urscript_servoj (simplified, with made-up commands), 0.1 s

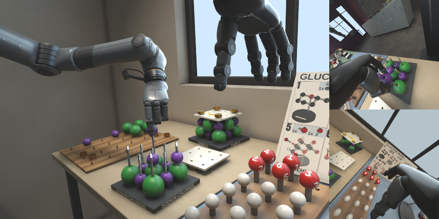R joints -6 135 -15 134 65 -21 72, 502 -340 292, 0 0 -100, 100 0 0, 96, tips 17 -13 122, 29 106 123, 6 107 125, -18 107 121. L joints 57 29 -56 84 96 -78 -67, 519 -30 144, -1 0 -100, 52 85 0, 15, tips 16 -24 123, 25 -66 125, 6 -45 64, -14 -43 57. Torso joints 736. Base. Camera 174 -570 329, 57 80 -20, 80 -59 -8
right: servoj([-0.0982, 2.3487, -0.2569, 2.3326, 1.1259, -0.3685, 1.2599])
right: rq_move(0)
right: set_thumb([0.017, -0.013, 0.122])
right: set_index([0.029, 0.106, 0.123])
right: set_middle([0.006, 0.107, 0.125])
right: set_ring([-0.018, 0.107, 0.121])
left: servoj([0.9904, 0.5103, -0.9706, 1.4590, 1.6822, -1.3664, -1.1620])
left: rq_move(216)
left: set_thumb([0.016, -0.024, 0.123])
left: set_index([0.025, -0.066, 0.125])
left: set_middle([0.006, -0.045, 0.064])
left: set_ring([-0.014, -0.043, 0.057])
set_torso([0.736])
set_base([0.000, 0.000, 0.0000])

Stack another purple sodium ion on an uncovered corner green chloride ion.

left: servoj([0.9846, 0.5023, -0.9762, 1.4489, 1.6752, -1.3594, -1.1697])
left: rq_move(254)
left: set_thumb([0.018, -0.031, 0.122])
left: set_index([0.025, -0.060, 0.123])
set_base([0.000, 0.000, 0.0003])
